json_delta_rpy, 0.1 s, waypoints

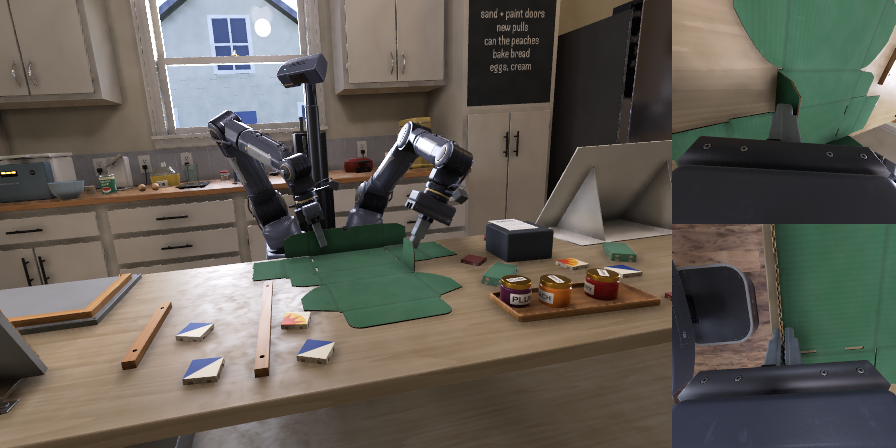R 433 -68 861, 3 26 -97, 100 0 3, 3. L 614 135 882, 0 -48 -88, 0 -88 48, 0. Base. Camera 1424 -220 1142, -96 19 -22, 21 98 -6

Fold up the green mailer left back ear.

{"right": {"position": {"x": -0.3, "y": -0.4, "z": -1.5}, "rotation": {"roll": 0.5, "pitch": 0.2, "yaw": 0.3}, "grip": 0.00}, "left": {"position": {"x": 0.3, "y": -45.7, "z": -17.8}, "rotation": {"roll": 16.2, "pitch": 0.0, "yaw": 0.2}}, "base": {"forward": 0.0, "left": -0.4, "turn_left": 0.0}}
